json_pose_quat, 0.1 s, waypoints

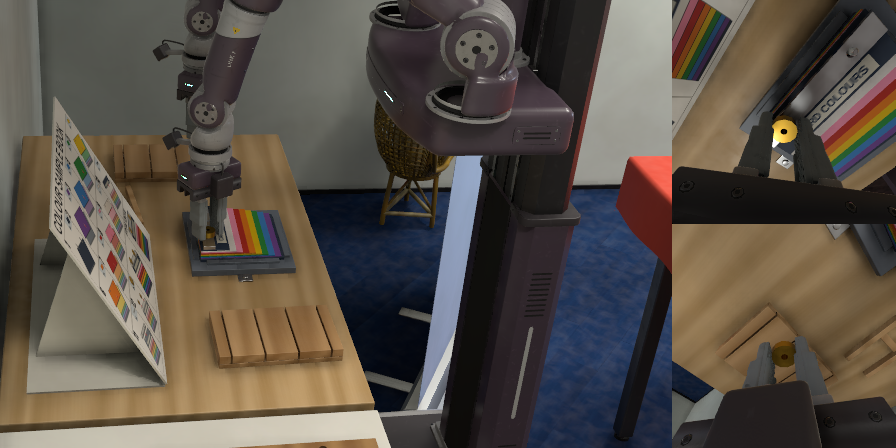R 422 -237 109, 1 0 -100, 51 86 0, 24. L 432 47 60, 0 0 -100, -88 -47 0, 25. Base. Camera 628 1668 996, -22 -85 -49, -98 20 9
{"right": {"position": [0.422, -0.237, 0.109], "rotation": [0.004, 0.263, 0.965, -0.001], "gripper": 0.024}, "left": {"position": [0.432, 0.047, 0.060], "rotation": [0.001, -0.857, 0.514, 0.001], "gripper": 0.025}, "base": [0.000, 0.000, 0.000]}

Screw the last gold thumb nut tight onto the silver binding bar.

{"right": {"position": [0.426, -0.229, 0.110], "rotation": [0.003, 0.205, 0.979, -0.001], "gripper": 0.000}, "left": {"rotation": [0.001, -0.632, 0.775, 0.002], "gripper": 0.013}, "base": [0.001, 0.000, -0.001]}
